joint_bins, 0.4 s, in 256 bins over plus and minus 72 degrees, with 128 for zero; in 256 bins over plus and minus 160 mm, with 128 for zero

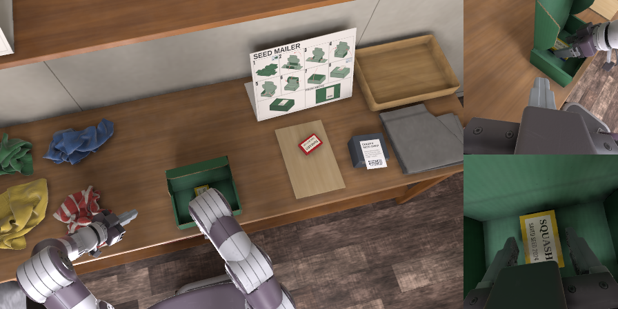R joints -22 41 29 111 20 -37 0, 470 -76 40, 59 1 -80, 3 -100 0, 72. L joints 23 21 24 120 -96 -51 21, 426 159 199, 40 -67 -62, -86 -51 1, 0. Torso joints 708. Base. Camera 95 -93 1390, 36 -9 -93, -24 -97 0

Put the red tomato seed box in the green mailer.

127 108 127 145 131 132 126 196 128 128 128 128 128 128 128 0 128 128 128 128
